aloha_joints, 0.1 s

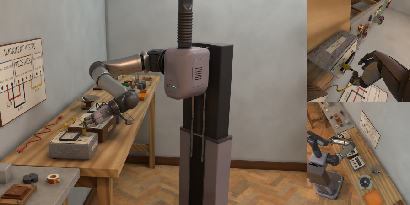R joints 82 31 75 118 14 104 -142, 504 -81 974, 41 -78 -48, 88 47 -2, 13, tips 14 22 91, 14 57 91, 6 37 61, -8 34 55. Torso joints 812. Base. Camera 1118 1075 1418, -62 -74 -26, -77 64 0
[1.440, 0.539, 1.317, 2.063, 0.236, 1.810, -2.476, 0.16, 0.014, 0.022, 0.091, 0.014, 0.057, 0.091, 0.006, 0.037, 0.061, -0.008, 0.034, 0.055, 0.812, 0.000, 0.000, 0.000]

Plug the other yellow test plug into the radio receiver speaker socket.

[1.427, 0.612, 1.570, 2.101, 0.471, 1.786, -2.388, 0.16, 0.014, 0.021, 0.091, 0.014, 0.057, 0.091, 0.006, 0.037, 0.062, -0.008, 0.034, 0.056, 0.812, 0.000, 0.000, 0.000]
